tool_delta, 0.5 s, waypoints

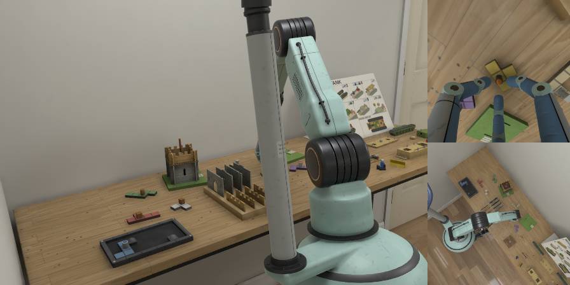R 187 555 1419, 1 100 1, -65 0 76, 31, tips 0 -23 147, 21 11 147, -21 11 146. Base. Camera 607, -2 31 95, 100 5 0

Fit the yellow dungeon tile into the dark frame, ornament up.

R500500526500500500501t500500500i501500500m500500500 B500500500
